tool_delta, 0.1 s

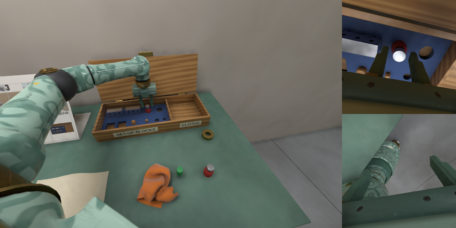R 352 239 -10, 0 100 0, 90 0 -43, 110. L -129 421 523, 0 100 -1, 98 0 18, 39. Base. Head 26 43. Camera 1347, 0 68 73, 100 0 0

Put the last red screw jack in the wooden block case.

L496502483500500500503 E499500
